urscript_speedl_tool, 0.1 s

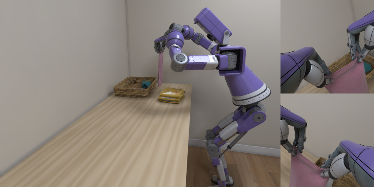R 175 130 1587, -25 94 -23, -97 -23 9, 0, tips 16 36 126, 24 49 125, 6 51 127, -13 47 122. L 145 130 1486, -8 94 33, 85 24 -47, 0, tips 15 -36 125, 19 -51 126, 5 -48 126, -12 -47 122. Base. Camera 1333, -1 30 95, 100 3 0

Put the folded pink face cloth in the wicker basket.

speedl(in_tool([0.000, 0.000, 0.000, 0.00, 0.00, 0.00]), a=5) # right
rq_move(255) # right
set_thumb([0.000, 0.000, 0.000]) # right
set_index([0.000, 0.000, 0.000]) # right
set_middle([0.000, 0.000, 0.000]) # right
set_ring([0.000, 0.000, 0.000]) # right
speedl(in_tool([0.000, 0.000, 0.000, 0.00, 0.00, 0.00]), a=5) # left
rq_move(255) # left
set_thumb([0.000, 0.000, 0.000]) # left
set_index([0.000, 0.000, 0.000]) # left
set_middle([0.000, 0.000, 0.000]) # left
set_ring([0.000, 0.000, 0.000]) # left
set_base([0.062, -0.098, -0.01])
